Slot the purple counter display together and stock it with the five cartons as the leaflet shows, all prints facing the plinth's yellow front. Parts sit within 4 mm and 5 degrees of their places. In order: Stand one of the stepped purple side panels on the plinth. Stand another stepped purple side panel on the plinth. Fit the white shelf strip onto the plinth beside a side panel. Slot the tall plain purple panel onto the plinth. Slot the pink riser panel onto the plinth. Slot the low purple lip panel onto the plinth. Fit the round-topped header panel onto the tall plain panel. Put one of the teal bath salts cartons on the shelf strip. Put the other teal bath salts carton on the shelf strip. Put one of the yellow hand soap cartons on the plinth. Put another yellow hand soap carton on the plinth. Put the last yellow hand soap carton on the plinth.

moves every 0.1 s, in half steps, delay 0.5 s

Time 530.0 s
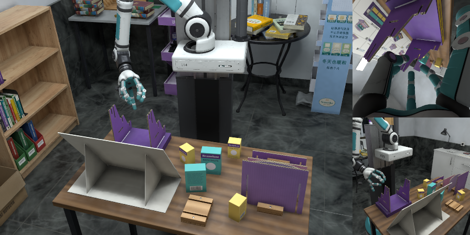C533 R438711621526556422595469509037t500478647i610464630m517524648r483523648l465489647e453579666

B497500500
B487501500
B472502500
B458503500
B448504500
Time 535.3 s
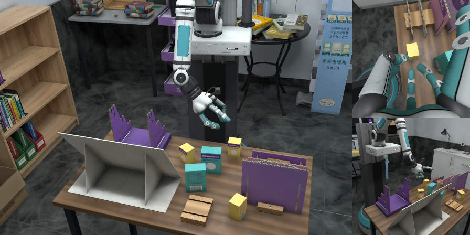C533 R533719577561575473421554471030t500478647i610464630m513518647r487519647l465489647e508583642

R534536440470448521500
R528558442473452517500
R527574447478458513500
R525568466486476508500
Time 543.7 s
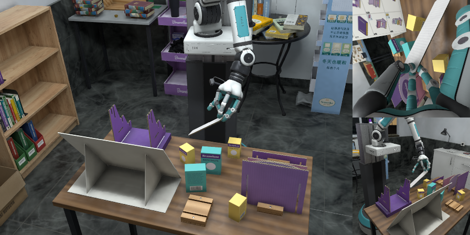C533 R529709571453573450585552495008t500503641i610464630m508515652r493515651l465489647e545574650

R472504512498500501500
R490500507498500501500
hold
hold
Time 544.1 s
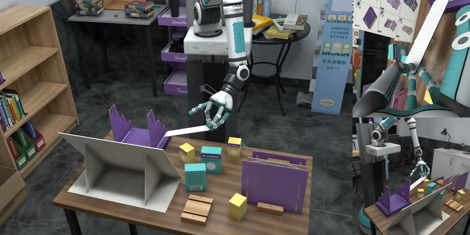C533 R517716569444564447568572515008t500503641i610464630m508515652r493515651l465489647e544582642

R494494502501502494500
R488492501503502491500
R483494504
R481496508500500497500
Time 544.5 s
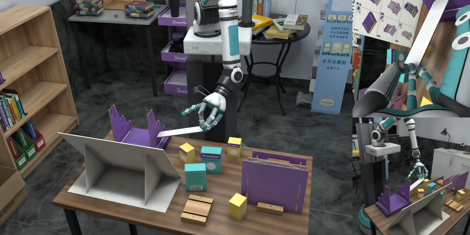C533 R512717571444562446566573516008t500503641i610464630m508515652r493515651l465489647e541583640

R485492506499500498500
R492490503500500500500
R503510500502500510500
R509534499508500521500
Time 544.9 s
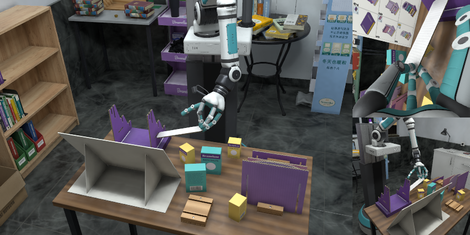C533 R511717571446565447569570516008t500503641i610464630m508515652r493515651l465489647e539582641

R512552499511500529500
R507556500509500530500
R500552503508500529500
R493542505506500523500
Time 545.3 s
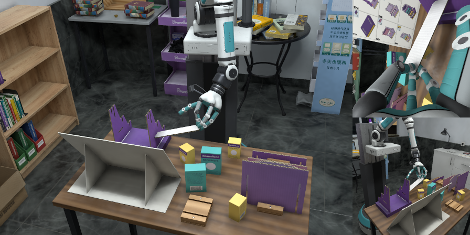C533 R509717571444565448568572516009t500503641i610464630m508515652r493515651l465489647e538582641

R492524506504500512500
hold
hold
R500498503500500500500
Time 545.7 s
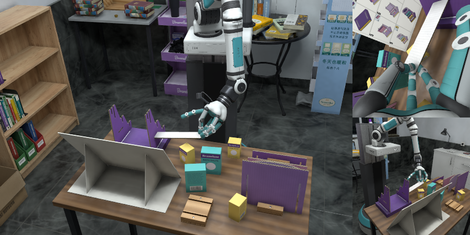C533 R510728571432555452551583522009t500503641i610464630m508515652r493515651l465489647e546596631

R500500500
R500506497501502504500
R495512496503504508500
R475510506
R453502516502502503500
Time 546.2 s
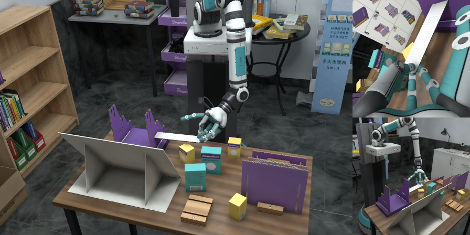C533 R509731571429552453547585523009t500503641i610464630m508515652r493515651l465489647e547601629

R443498523
R443498523
R443498523
R442498521
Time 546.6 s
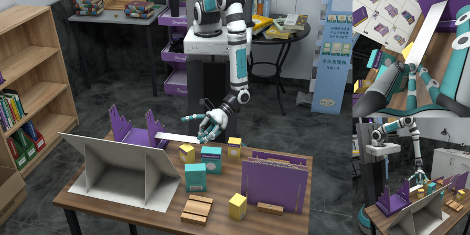C533 R509733571426550455544586524009t500503641i610464630m508515652r493515651l465489647e548604628

R443498523500500503500
R444498522
R444500522
R442498521
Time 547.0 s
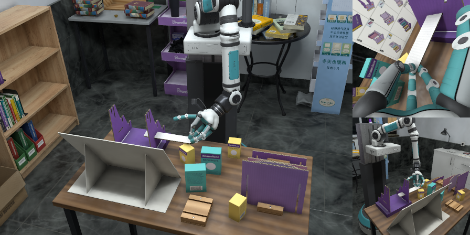C533 R498733574425550456543587525009t500503641i610464630m508515652r493515651l465489647e541603627

R443498523501500502500
R446498521
R466498514
R487498506
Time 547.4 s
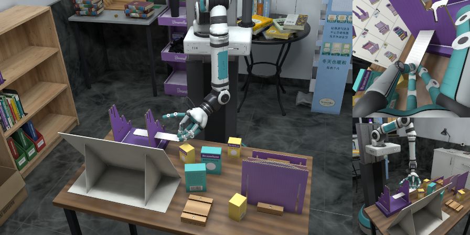C533 R485733579425549456542587524009t500503641i610464630m508515652r493515651l465489647e530603626

hold
hold
hold
hold
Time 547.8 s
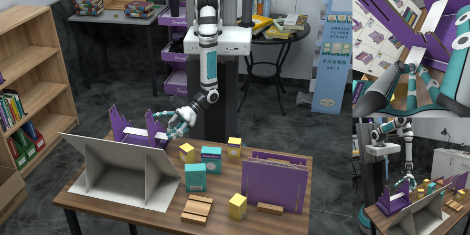C533 R474733583425549456542587525009t500503641i610464630m508515652r493515651l465489647e523602627

R493498505
R489498505
R489498505
R492498506
